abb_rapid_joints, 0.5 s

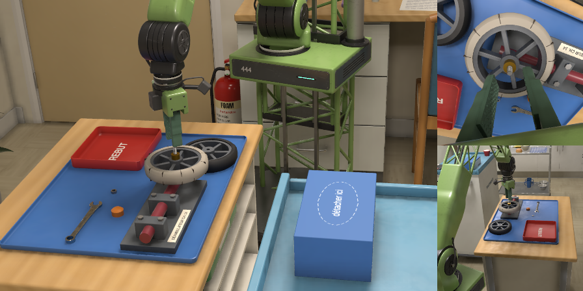R joints -8 39 106 0 36 -135, 825 106 878, 0 0 -100, 60 80 0, 34. Torso joints 576. Base. Camera 2039 1010 1600, -75 -49 -44, -52 85 -6
MoveAbsJ [-7.8,38.5,105.8,0.1,35.5,-135.2], vmax, fine, tool0;
g_MoveTo 34.2;
Set_torso [575.6];
Set_base [0.0,0.0,0.0];

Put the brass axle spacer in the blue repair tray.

MoveAbsJ [-7.8,41.0,106.8,0.0,32.1,-135.2], vmax, fine, tool0;
g_MoveTo 28.4;
